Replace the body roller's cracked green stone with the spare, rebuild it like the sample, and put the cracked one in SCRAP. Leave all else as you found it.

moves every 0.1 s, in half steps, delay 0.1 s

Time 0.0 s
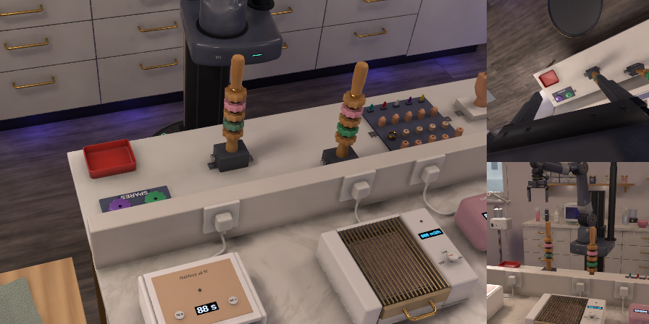C542 R471676584500600500598500522110e496623665

hold
R502500500500502500500
R506502498500504500470
R513508491500510500500
R523512485500516500500
R533516480500522500500
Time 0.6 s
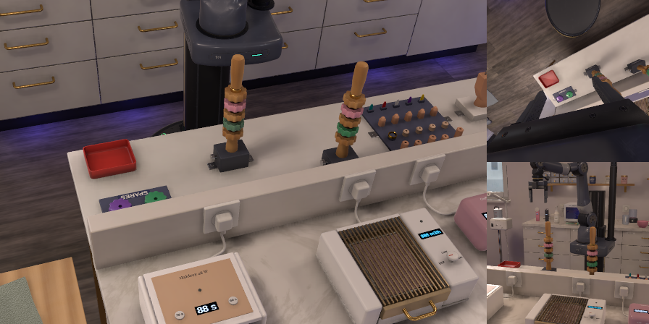C542 R473677583500600500599500516088e496623664

R540522473500528500500
R546524469500530500500
R548526467500534500500
R548524467500534500500
R548526469500534500500
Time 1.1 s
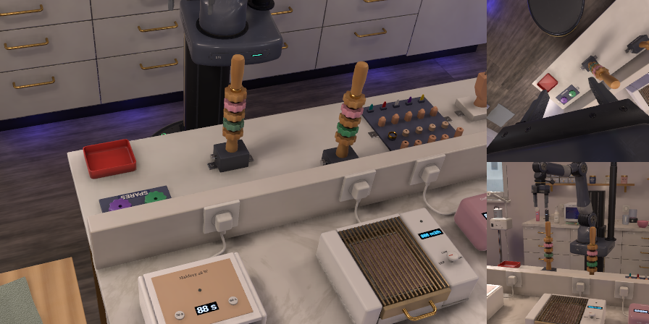C542 R485683575500600500599500488080e497624659

R548526469498536500500
R548526469498536500500
R548524469500534500500
R546524469500534500500
R544522469498534500500
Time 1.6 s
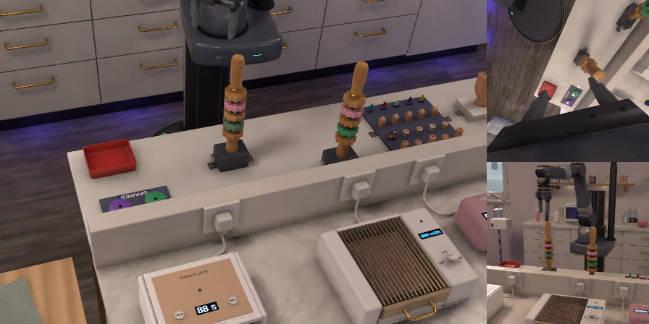C542 R499691566499600501590501456080e500627651

R544522471498534498500
R539522476500530498500
R533520480500526500500
R523524487498518500500
R513534491498512500500
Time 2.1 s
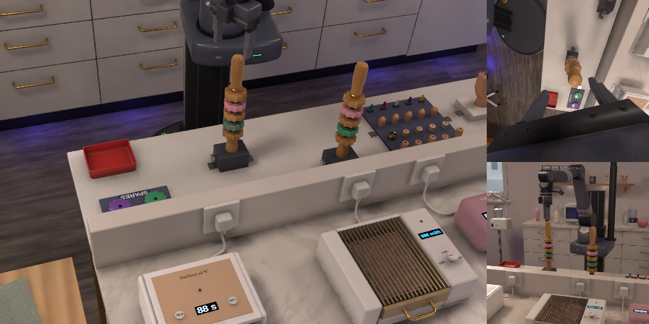C542 R510697559500600500574501433080e504630643

R506536498
R502530500
R498518502
hold
R498500502
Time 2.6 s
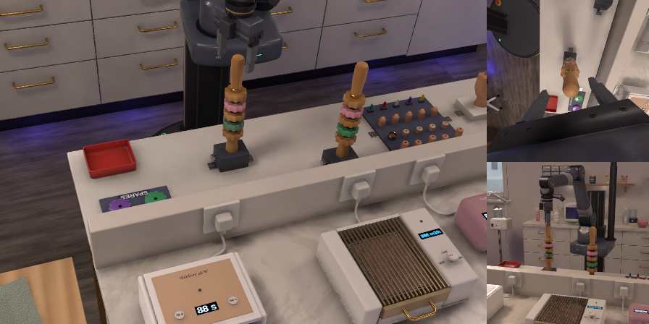C542 R511705558500600500571500430080e505631641

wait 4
R498498502
hold
R498498502
hold
hold
R502506500
R504518500
R506530498
R508536498500498498475
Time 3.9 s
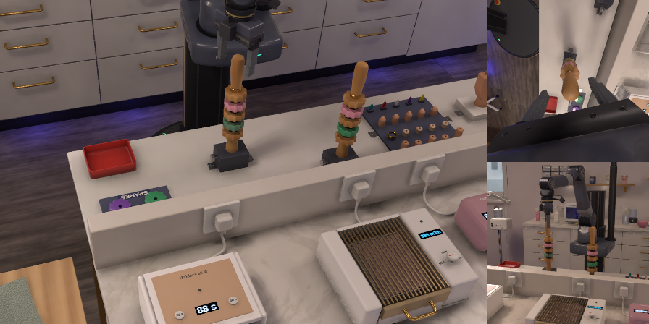C542 R512707558500600500571500430080e505632641

R506534498
R500524500
R498510502
hold
hold
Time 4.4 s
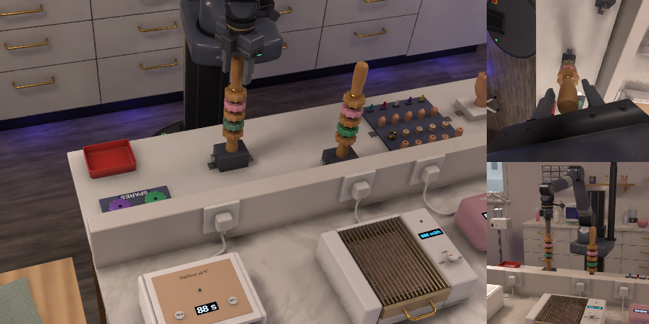C542 R512714557500600500572500431055e505633638

R500498500500500500460
R500498500500500500460
R500500502500500500460
hold
R498498502500500500460
R498498502500500500460
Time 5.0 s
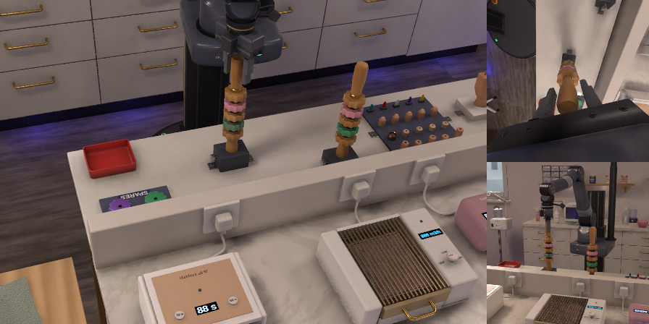C542 R513714557500600500572500431045e505633638

R498498502500500500465
hold
hold
hold
R500500502500458500500
R500498502500416500500
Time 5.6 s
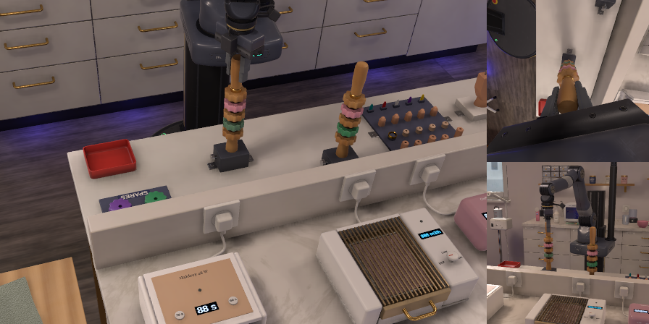C542 R513714557500600500572500431030e505633638

R498498502500400500500
R498498502500398500500
R498498502502400500500
R498498502502400500500
R498498502500402500500
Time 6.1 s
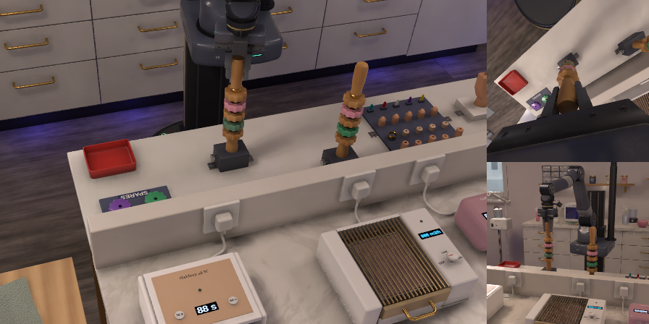C542 R513714557500600500599500511030e505633638

R498498502500400500500
R498498502502400500500
R498498502502400500500
R498498502502398500500
R498498502502402500500
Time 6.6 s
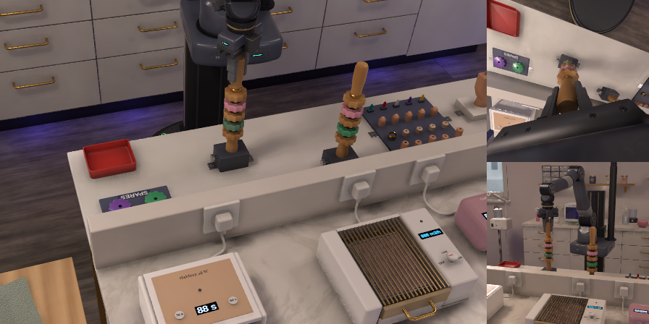C542 R513714557500600500549500587030e505633638

R498498502502400500500
R498498502500400500500
R498498502500400502500
R498498502502400502500
R498498502502398500500
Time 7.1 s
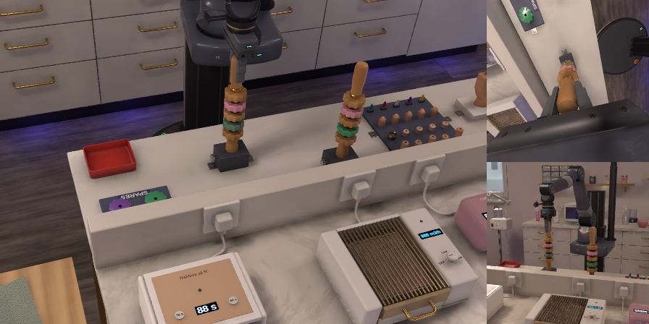C542 R513714557500600500460500591030e505633639

R498498500502400500500
R498498500502400502500
R498498500500406502500
R498498500500442502500
hold
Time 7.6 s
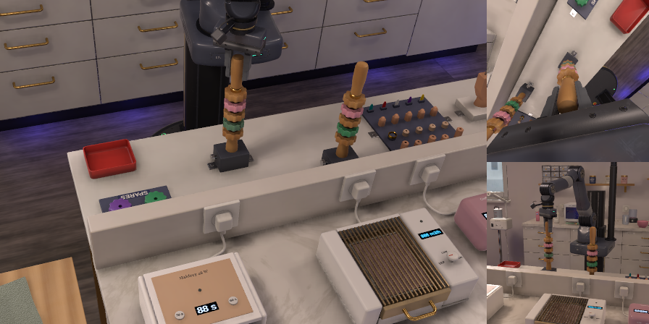C542 R513714557500600500403500522030e505633639

R498498500500496502500
hold
hold
R498498500500502502511
hold
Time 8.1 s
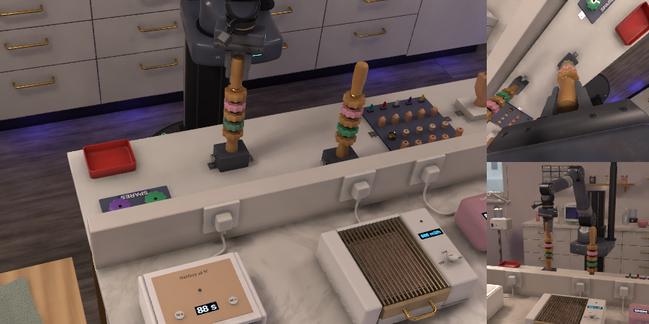C542 R513714557500600500401500512030e505633639

hold
hold
R500500502500508500500
R500500502500546500500
R498500502500588500500
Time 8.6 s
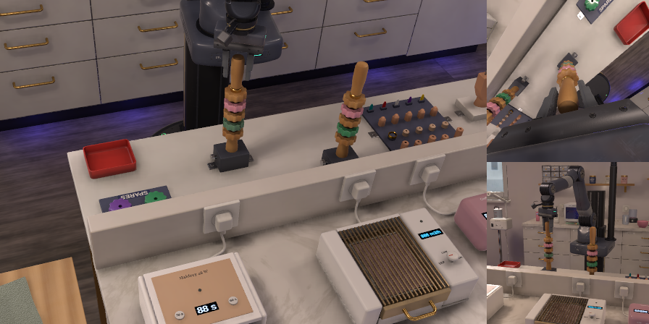C542 R513713557500600500401500515041e505633638

R498498502500606500500
R498498502500610500500
R500498502498612500500
R500498502498610500500
R500498502500610500500
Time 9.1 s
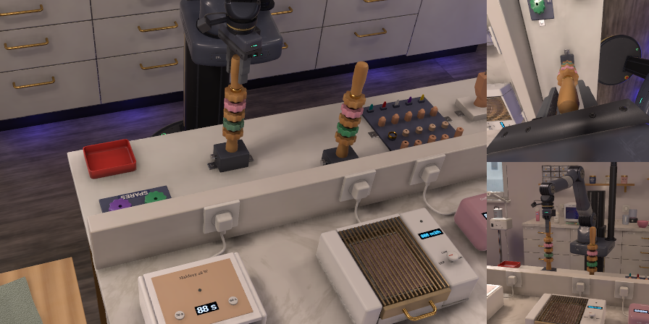C542 R513713557500600500455500589041e505633638

R498500502500612500500
R498500502500610500500
R498498502500610500500
R500498502498612500500
R500500502498610500500
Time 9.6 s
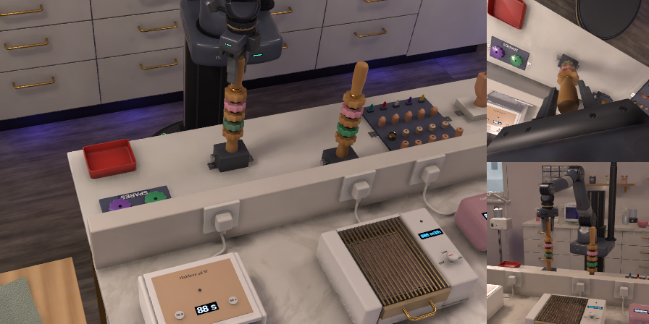C542 R512713557500600500554500584041e505633638

R498498502500610500500
R498498500500610500500
R500500502500610500500
R500500502498612500500
R498498502498612500500
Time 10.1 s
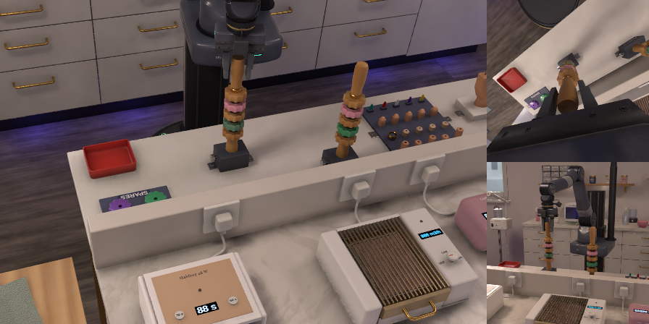C542 R513713557500600500600500496041e505633638

R498498502500610500500
R498498502500610500500
R500500500498610500500
R500498502498610500500
R500498502500612500500
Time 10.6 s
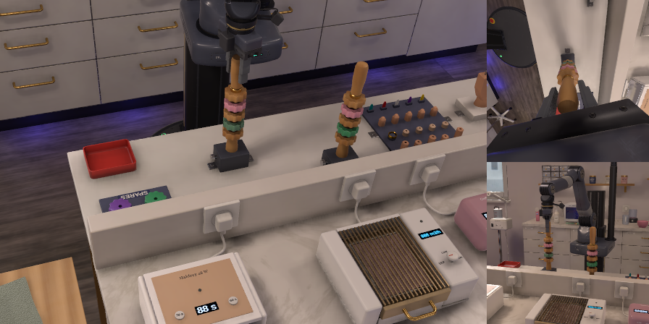C542 R512713557500600500546500411041e505633638

R498498502500612500500
R498500502498610500500
R498500502498608500500
R500498502500610500500
R500498500500612500500
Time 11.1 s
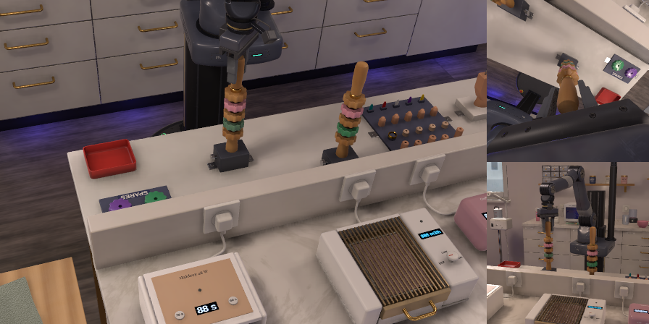C542 R512714557500600500447500415041e505633638

R500500500498604500500
R498500502498566500500
hold
hold
R500498502500500500460
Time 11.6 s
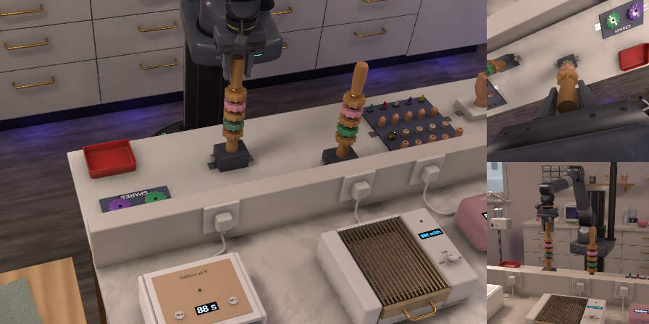C542 R512714557500600500404500471041e505633639

hold
hold
hold
R498498500500492500500
R498498500500452500500
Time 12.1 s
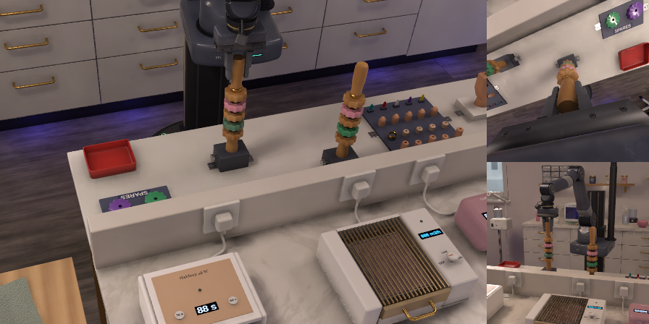C542 R513713557500600500404500471030e505633639

R498498500500412500500
R498498500500392500500
R500498502500392500500
R500498502502390500500
R500498502502390500500
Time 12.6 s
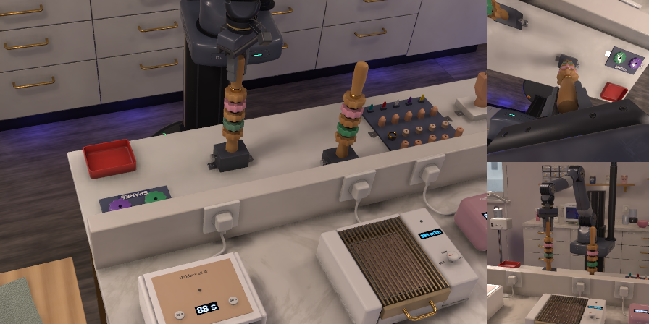C542 R513713557500600499451500413030e505633639

R498498502502388500500
R498498502502390500500
R498498502502388500500
R498498502502390500500
R498498502502390500500
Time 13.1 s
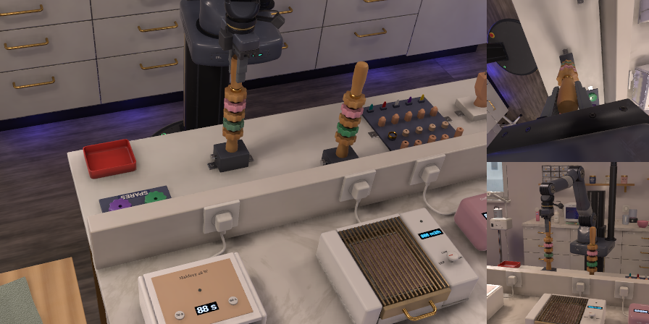C542 R513713557500600500551499414030e505633639

R498498502502388502500
R498498502502390502500
R498498502502390500500
R498498502502388502500
R498498502502390502500
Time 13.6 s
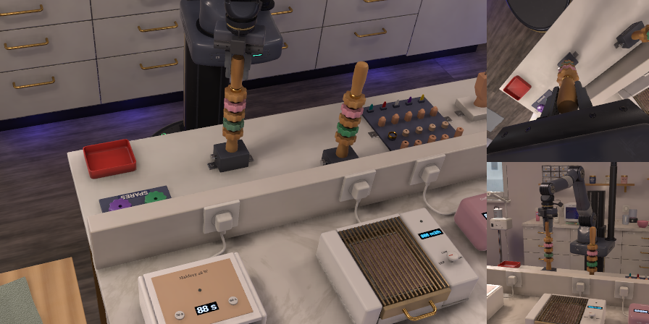C542 R513713557501600500600499500030e505633638

R498498502502390502500
R498498502502388502500
R498498502500388502500
R498498502500390500500
R498498502502388502500
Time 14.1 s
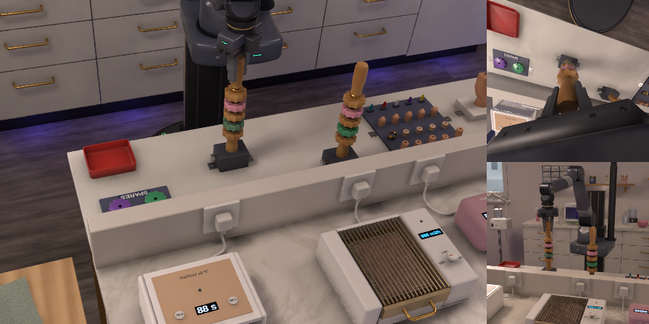C542 R513713557500600500550500587030e505633638

R498498502500388502500
R498498502500390500500
R498498502502390500500
R498498502500390500500
R498498502502388500500
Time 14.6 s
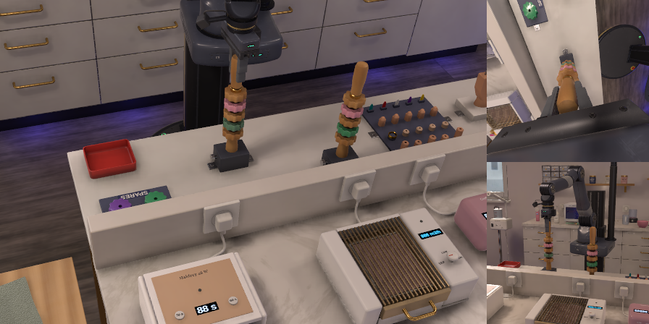C542 R513713557500600500450500587030e505633638

R498498500502388500500
R498498500500396500500
R498498500500436502500
hold
hold
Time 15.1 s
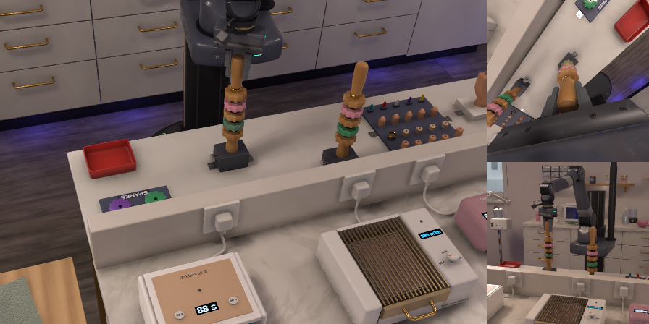C542 R513713557500600500401500515030e505633639

hold
R498498500500500502511
hold
hold
hold
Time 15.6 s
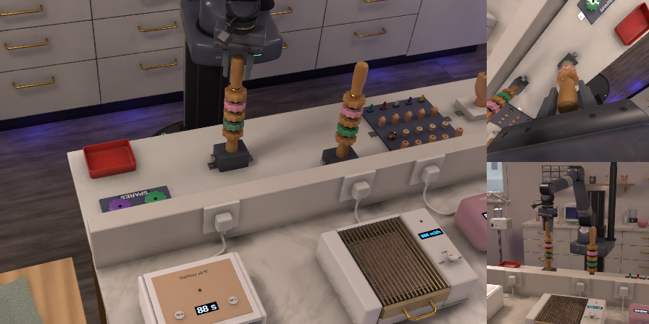C542 R512713557500600500401500513041e505633639

R500498502500526500500
R500498502500570500500
R498500502500600500500
R498500502500610500500
R498498502500610500500
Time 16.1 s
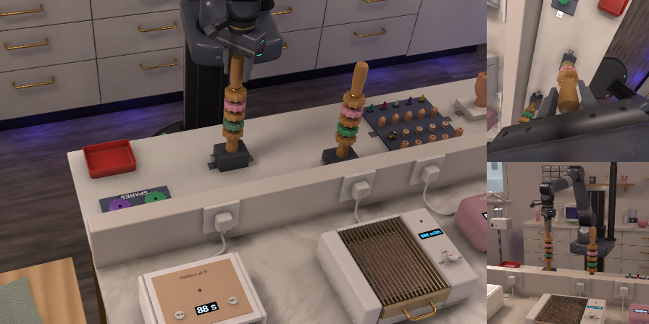C542 R512713557500600500422500563041e505633638

R500498502498612500500
R500500502498612500500
R500498502500610500500
R498498502500610500500
R498500502500612500500
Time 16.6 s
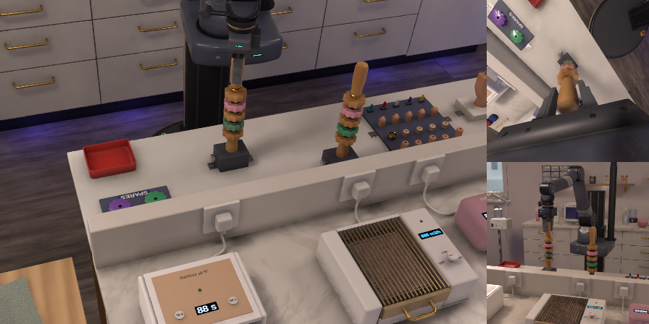C542 R513713557500600500515500599041e505633638

R498500502498610500500
R500498502498610500500
R500498502500610500500
R498498502500610500500
R498500502500612500500
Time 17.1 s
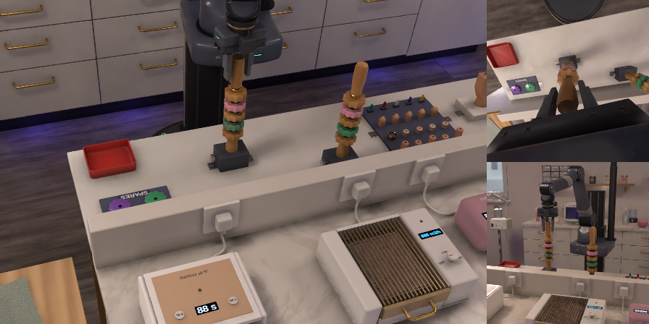C542 R513713557500600500593500537041e505633638

R500498502498612500500
R500498500498610500500
R498498502500608500500
R498500502500608500500
R500500502498610500500
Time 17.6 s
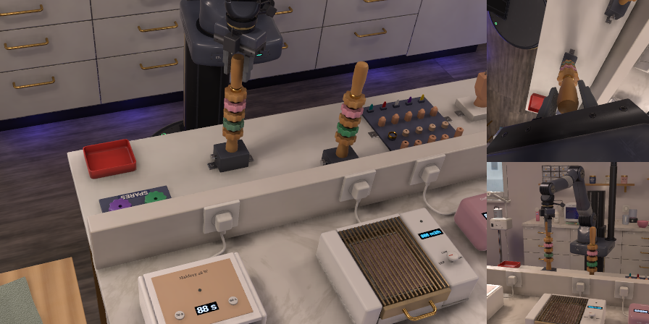C542 R512713557500600500578500438041e505633638

R500498502498610500500
R498498502500610500500
R498498500500610500500
R498500500498610500500
R500500502498612500500
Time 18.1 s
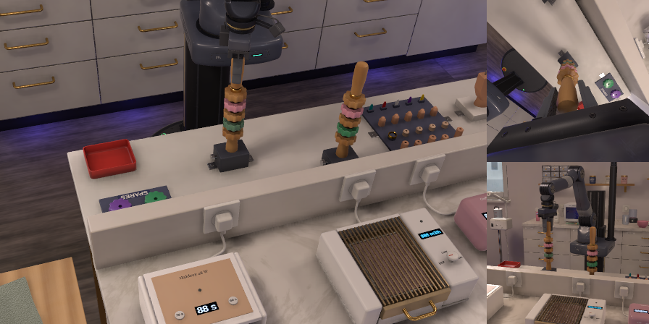C542 R512713557500600500486500401041e505633638

R500498502498612500500
R500498502500610500500
R498498502500610500500
R498500502500586500500
R498498502498542500500
